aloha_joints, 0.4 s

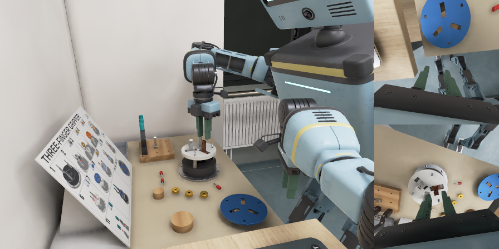R joints 132 48 -107 126 -80 81 51, 387 -189 157, 0 1 -100, -41 91 1, 25. L joints 94 31 -82 143 -100 101 -95, 261 104 93, -1 0 -100, -42 -91 1, 36. Torso joints 446. Base. Camera 663 553 473, -26 -91 -33, -96 29 -4
[1.645, 0.543, -1.425, 2.499, -1.738, 1.765, -1.652, 0.33, 2.304, 0.831, -1.860, 2.205, -1.392, 1.407, 0.898, 0.23, 0.446, 0.000, 0.000, 0.000]

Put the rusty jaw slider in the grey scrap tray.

[1.645, 0.543, -1.426, 2.498, -1.738, 1.764, -1.653, 0.33, 2.286, 0.830, -1.869, 2.206, -1.414, 1.395, 0.903, 0.23, 0.446, 0.000, 0.000, 0.000]
